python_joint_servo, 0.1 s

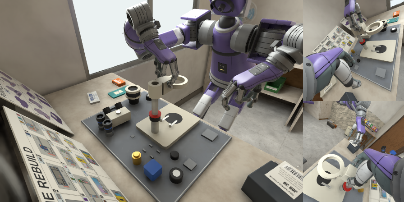R joints 108 18 -43 85 90 -98 -29, 522 1 248, 0 -1 -100, -2 100 -1, 38, tips 15 21 124, 24 73 125, 6 74 125, -10 43 56. L joints 131 81 -82 125 97 -66 6, 446 240 217, 1 0 -100, -77 64 -1, 59, tips 15 -10 124, 24 -84 125, 6 -84 125, -10 -40 66. Torso joints 342. Base. Camera 932 361 514, -58 -60 -55, -72 69 -1
right.servo_j([1.889, 0.317, -0.758, 1.482, 1.571, -1.712, -0.501])
right.gripper.move(0.038)
right.move_thumb(0.015, 0.021, 0.124)
right.move_index(0.024, 0.073, 0.125)
right.move_middle(0.006, 0.074, 0.125)
right.move_ring(-0.010, 0.043, 0.056)
left.servo_j([2.287, 1.415, -1.423, 2.184, 1.691, -1.151, 0.108])
left.gripper.move(0.059)
left.move_thumb(0.015, -0.010, 0.124)
left.move_index(0.024, -0.084, 0.125)
left.move_middle(0.006, -0.084, 0.125)
left.move_ring(-0.010, -0.040, 0.066)
torso.move(0.342)
base.move(0.000, 0.000, 0.000)

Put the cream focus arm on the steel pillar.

right.servo_j([1.885, 0.320, -0.757, 1.487, 1.571, -1.711, -0.501])
right.gripper.move(0.023)
right.move_thumb(0.018, 0.055, 0.113)
right.move_index(0.022, 0.054, 0.120)
right.move_middle(0.005, 0.056, 0.119)
left.servo_j([2.287, 1.416, -1.423, 2.185, 1.691, -1.151, 0.109])
left.move_middle(0.006, -0.084, 0.126)
base.move(0.000, 0.000, -0.001)
